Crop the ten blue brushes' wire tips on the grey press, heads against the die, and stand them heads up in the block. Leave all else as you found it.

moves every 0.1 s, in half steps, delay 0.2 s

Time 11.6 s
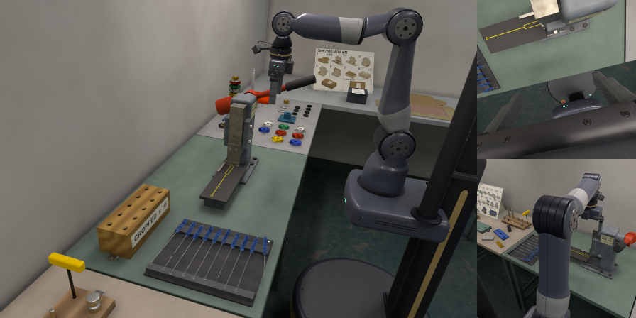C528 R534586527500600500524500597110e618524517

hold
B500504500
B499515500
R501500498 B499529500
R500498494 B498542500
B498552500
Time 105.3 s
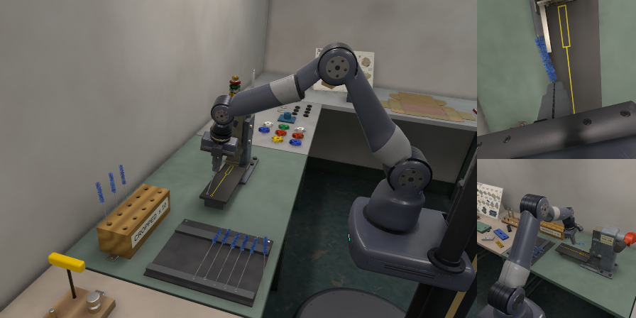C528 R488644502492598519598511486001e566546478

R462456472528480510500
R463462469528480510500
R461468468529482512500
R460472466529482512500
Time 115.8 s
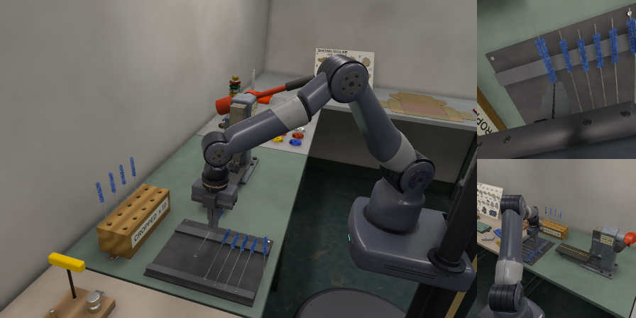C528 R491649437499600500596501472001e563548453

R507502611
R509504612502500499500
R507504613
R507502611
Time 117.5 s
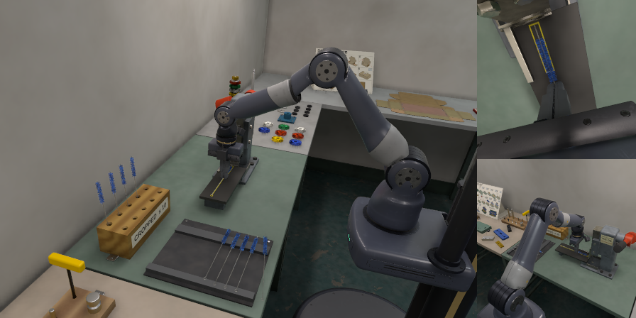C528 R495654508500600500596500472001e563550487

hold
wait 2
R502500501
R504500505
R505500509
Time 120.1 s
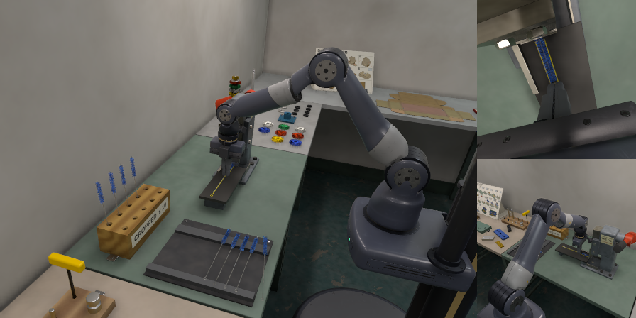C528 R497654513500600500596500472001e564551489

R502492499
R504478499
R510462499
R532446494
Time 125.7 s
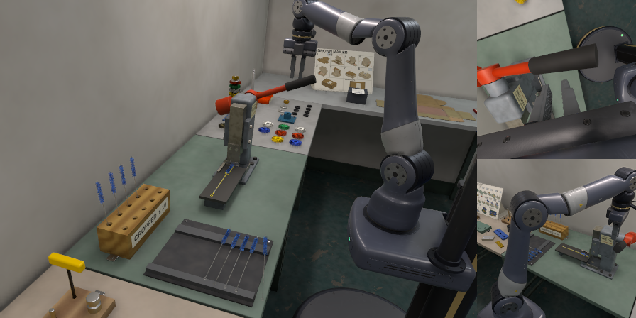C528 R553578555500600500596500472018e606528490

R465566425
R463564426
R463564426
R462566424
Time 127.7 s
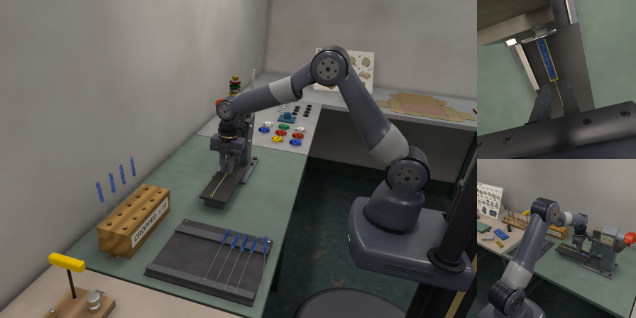C528 R497652513500600500596500472018e564550489

hold
hold
R502498499500500500482
hold
hold
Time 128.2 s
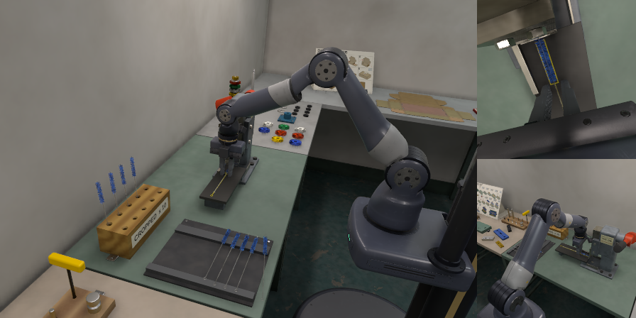C528 R497654513500600501596500472018e564551489

hold
hold
hold
hold
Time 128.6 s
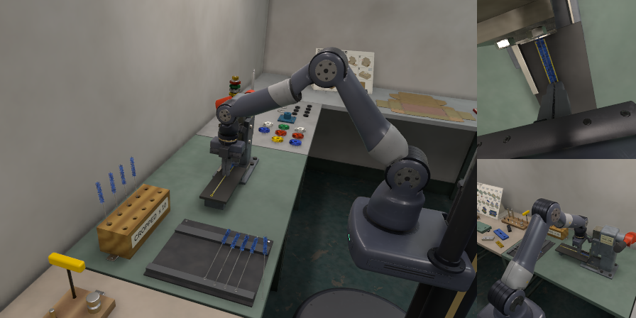C528 R497654513500600501596500472001e564551489

hold
R498496486
R492490473501498502500
R487482471505496503500
R485476477512492505500
R477466480519486507500
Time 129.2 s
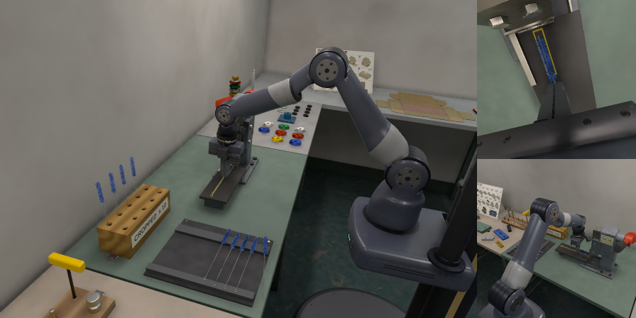C528 R496654510500600501596501472001e564550487

R471456480526484509500
R467450481528482510500
R466450479528480510500
R466452479529480512500
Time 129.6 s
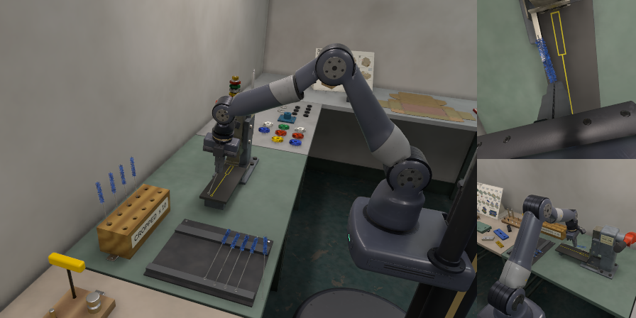C528 R489645505493598517598510484001e565547480

R468454478529482512500
R468456478528482510500
R463460476528480510500
R463468474528480510500
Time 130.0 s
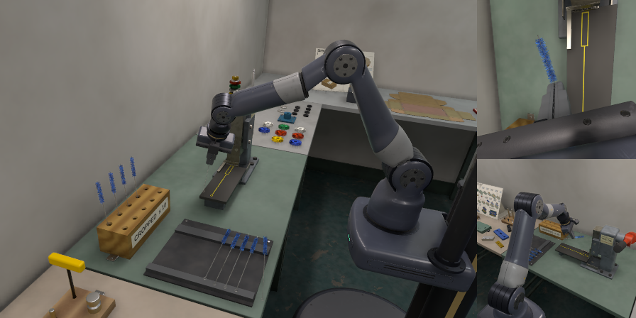C528 R483636501482593534598519499001e568543473

R463472474529482512500
R461476474529482512500
R460480472528480510500
R460480470528480510500
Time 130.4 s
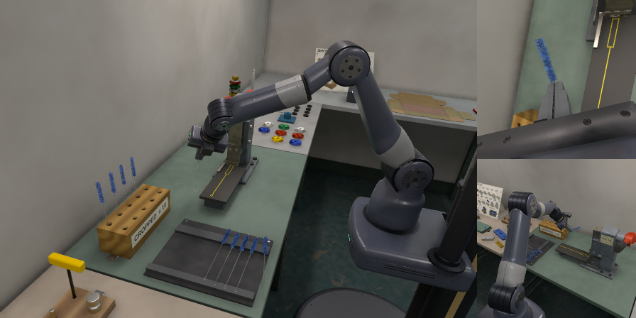C528 R473628494467580551594526520001e568543466

R462478472529480512500
R462478472529480512500
R462478472528482510500
R461478468529482512500
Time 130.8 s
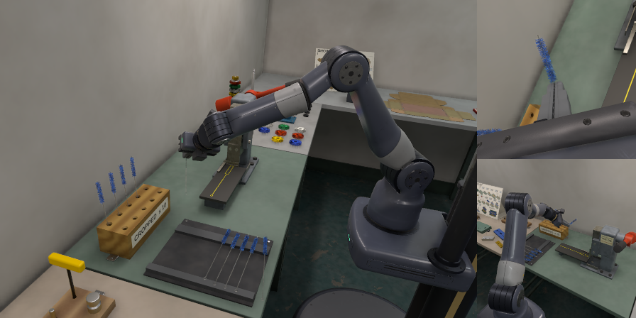C528 R464624487453564561588527540001e566545460

R461478468529480512500
R463478469528480510500
R462476470528480510500
R462478470529482512500
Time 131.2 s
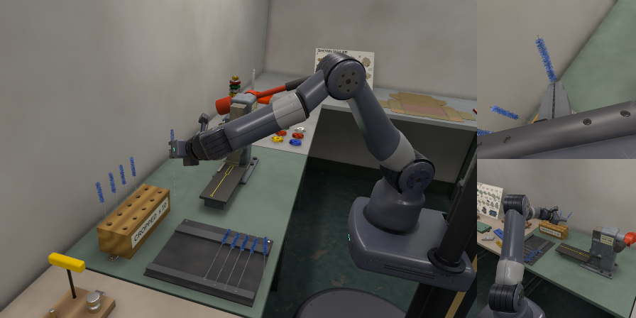C528 R455619480439545565578523558001e562548456

R461478468529482512500
R462480472529480512500
R463482480529480512500
R463490495528480510500
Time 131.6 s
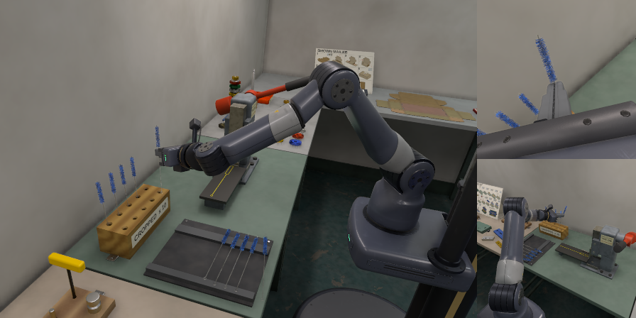C528 R447615474428528564569516571001e559553452

R462498507528482508500
R472500513521486508500
R482500510512490507500
R494500506
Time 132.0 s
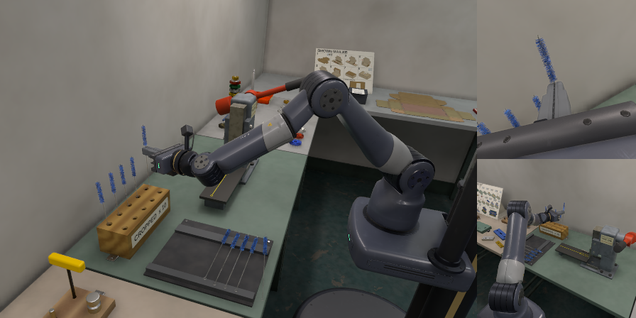C528 R437613472417507556556502583001e554559452

R501498504502498501500
hold
hold
hold
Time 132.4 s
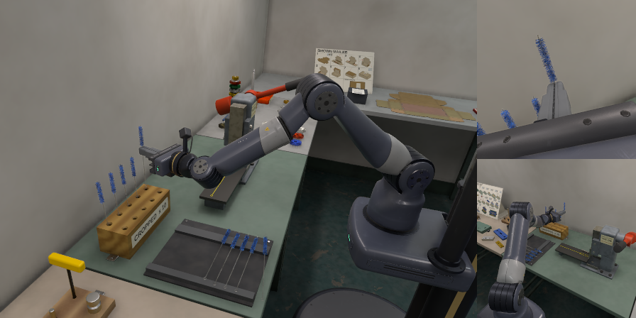C528 R436613473415503553553500585001e552561454

hold
hold
R503498503
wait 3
R502506501
R502518499
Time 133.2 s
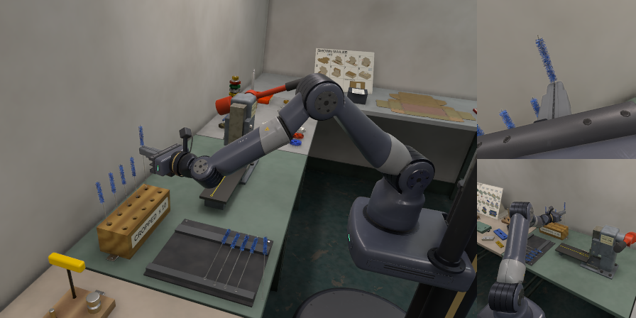C528 R436613473415503553553500585001e552561454

R502534499
R504548501500502500500
R504556501
R502560501
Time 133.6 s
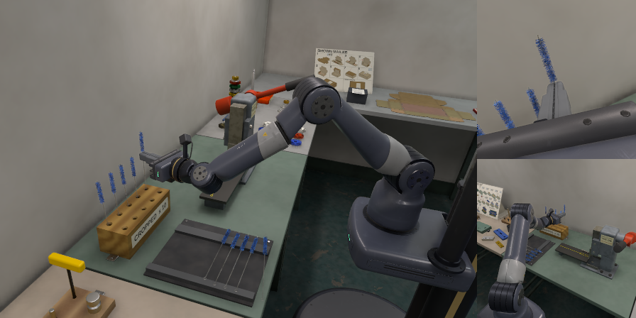C528 R435619473415503553553500585001e550564453

R502552501
R503538503
R502518501
R502504501
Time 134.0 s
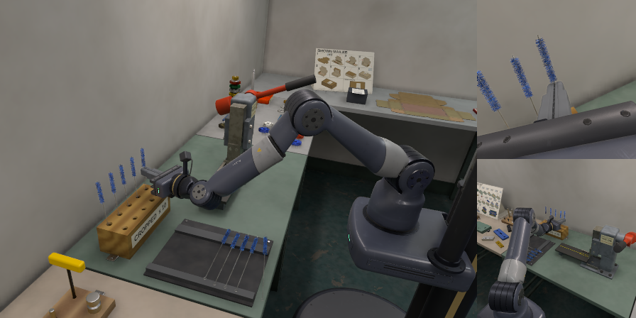C528 R436632473416503554554500584001e546571452

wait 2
R504498501500500500517
R508496498498500501500
R517496493494502500500
R528496487491506497500
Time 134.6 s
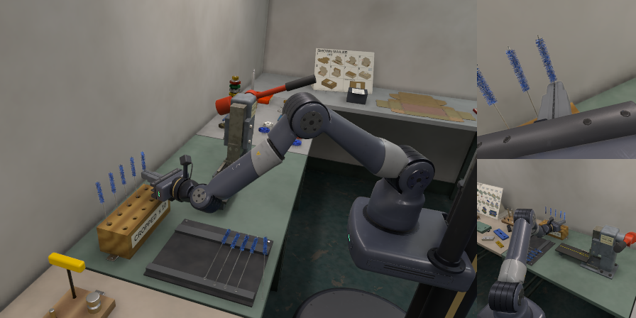C528 R436633473416503553553500584003e545573452

R538498480483512493500
R545502476474518491500
R547508475472520490500
R543512476471520488500
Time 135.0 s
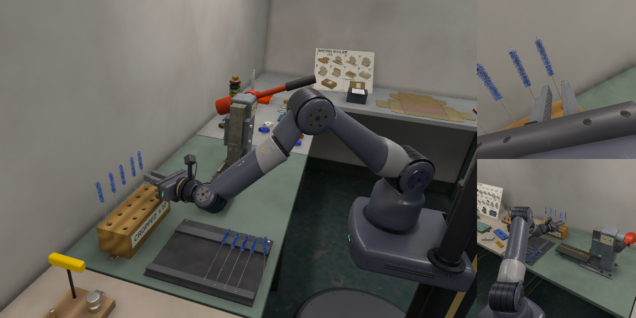C528 R441633470418509557557505582018e548569450

R541512477469520488500
R541512477470518490500
R543512476472518490500
R543512476472520490500
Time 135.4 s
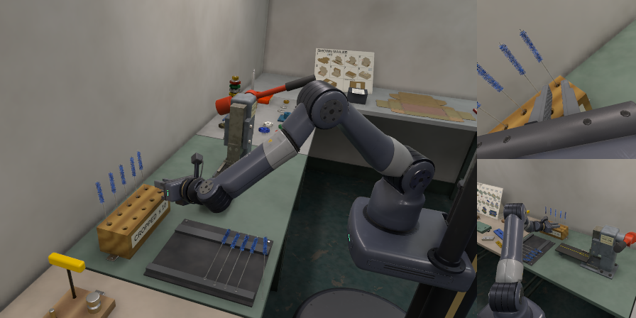C528 R449635465428527563568515571018e553563445

R542512475470520490500
R542512475471520488500
R542512475471520488500
R542512475470518490500
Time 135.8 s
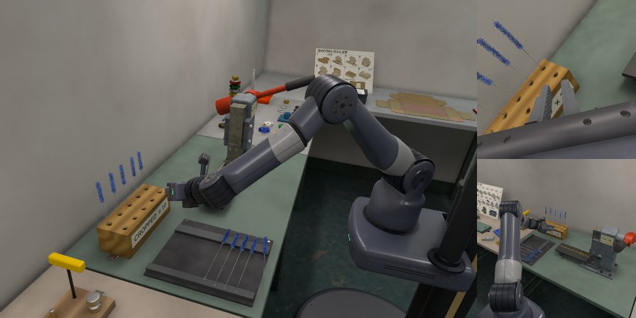C528 R460639458441549564580525554018e557558443

R542512473469520488500
R542512473471520488500
R542512473472518490500
R544510472472518490500
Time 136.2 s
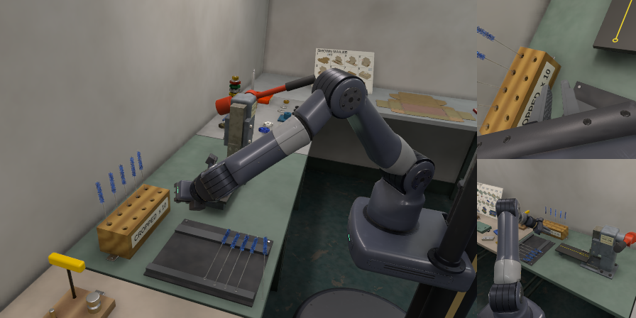C528 R469642452456568559589527536018e560555442

R543510470471520488500
R543512470469520488500
R543510470470520490500
R541508471472518490500
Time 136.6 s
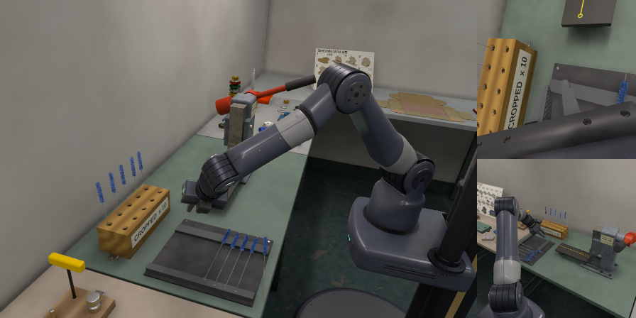C528 R478645446470583548595525517018e562552443

R541508469471518488500
R541508469469520488500
R541508471470520490500
R541510471472518490500
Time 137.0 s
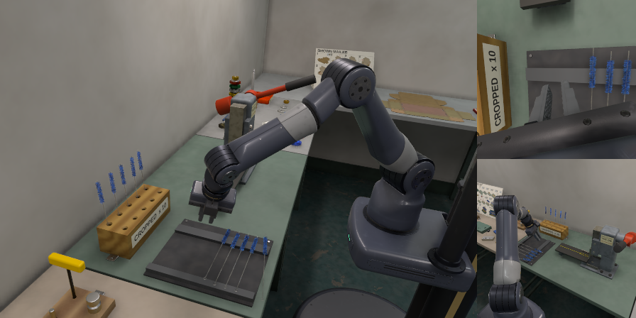C528 R486648439482592534598519500018e564549445

R534518473472518490500
R527526479472518490500
R517526488479514492500
R509522495486508494500
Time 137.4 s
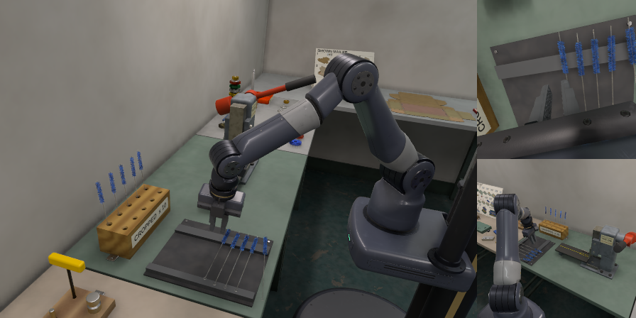C528 R495651432494599512598508481018e566547447

R503512497493504498500
R502502501
hold
hold
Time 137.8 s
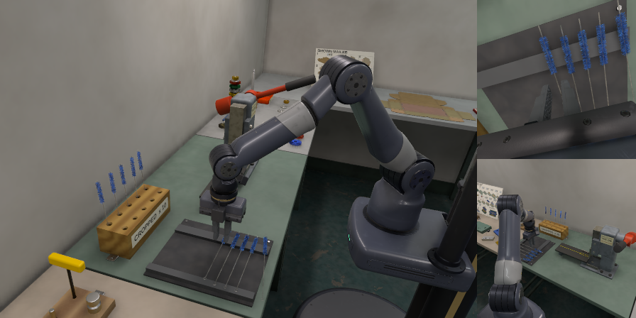C528 R497656430500600500596501473018e564549449

hold
hold
R502514501
R503528503
R503532503499500498500
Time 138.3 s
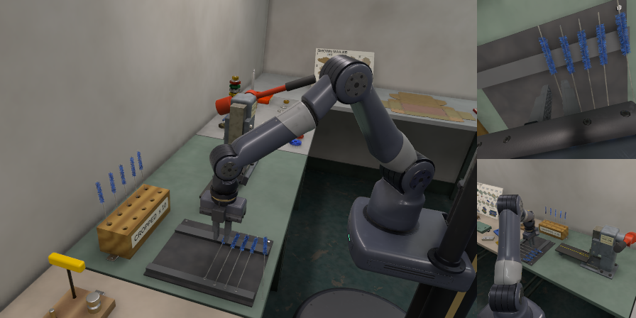C528 R497656430499600500596501473018e564548449

R501526502
R501516502
R502502501
hold
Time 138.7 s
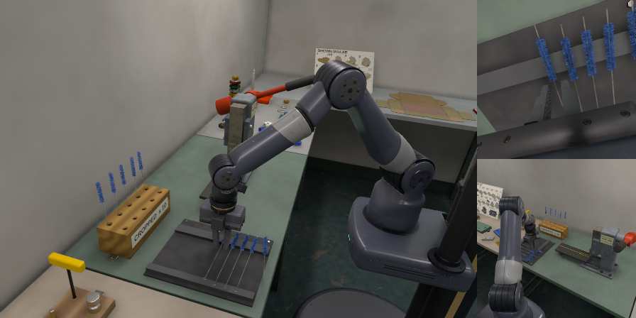C528 R497663430501600500596500473018e561552448

hold
R501498502498500501482
hold
R502498501
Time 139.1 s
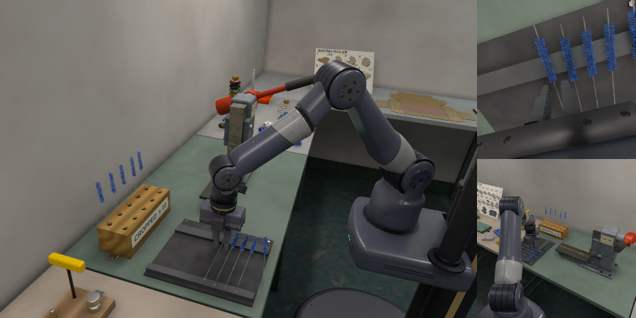C528 R497663430500600500596500473017e561552448

hold
hold
hold
R502478501
R501456504
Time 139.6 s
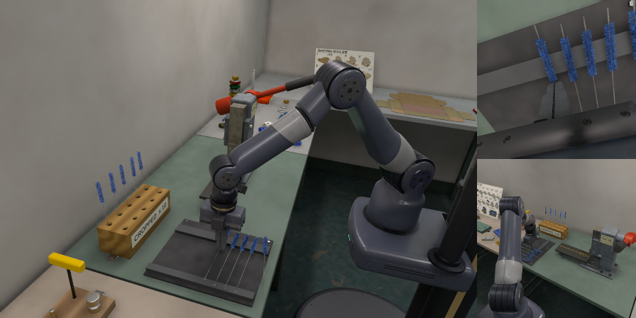C528 R497663430500600500596500473001e561552448

R501440516
R500434534
R498450563
R498478589
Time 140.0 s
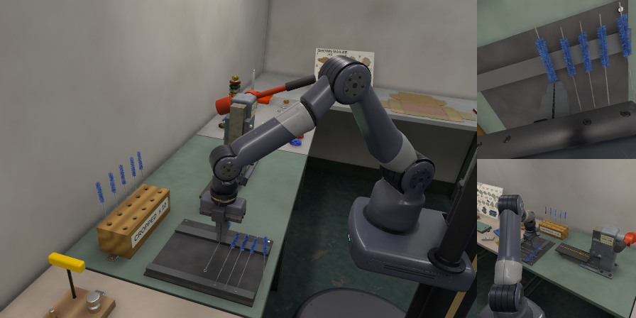C528 R497657431500600500596500473001e564548450

R497496606
R498502611502500501500
R498502611
R496502612
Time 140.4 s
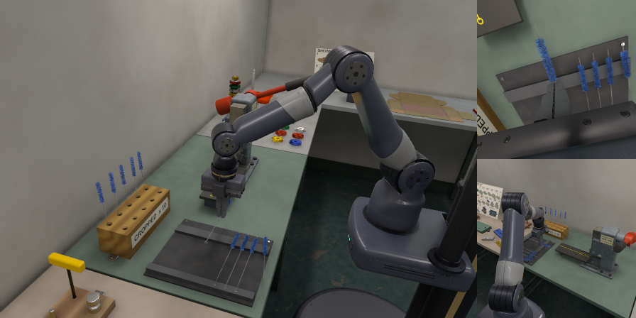C528 R496649449500600499596500473001e566544459

R496504612
R496504612
R496502612
R497504607500502500500
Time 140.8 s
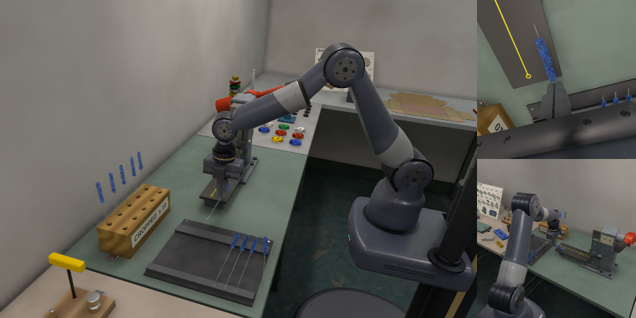C528 R495650474500600500596500473001e566545470

R502508602
R505512593
R508512567
R511514543
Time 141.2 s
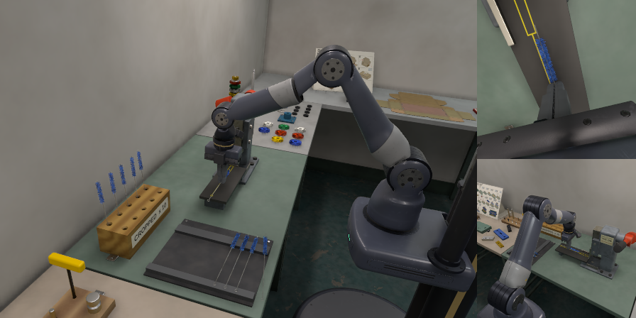C528 R494651498500600500596500472001e564548481

R506508521
hold
R502498499
hold
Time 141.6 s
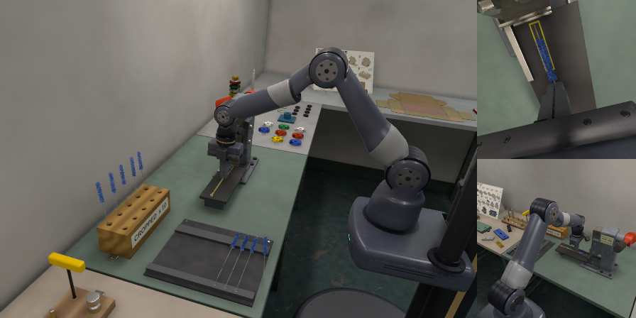C528 R495654508500600500596500472001e563550487

hold
hold
hold
R501500498
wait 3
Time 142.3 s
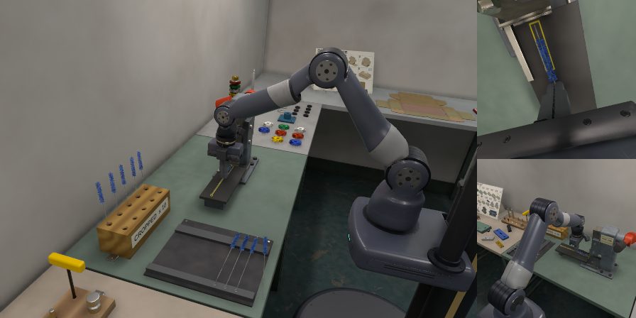C528 R495654508500600500596500472001e563550486

R503498503
R504500507
R503500511
R503500511
R505498511
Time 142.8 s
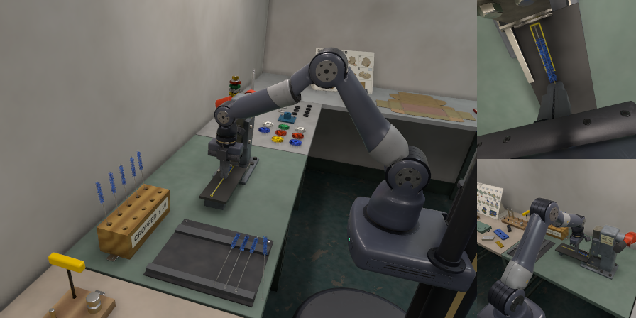C528 R495654509500600500596500472001e563550487

R505498511
R505498511
R505498511
R505498511
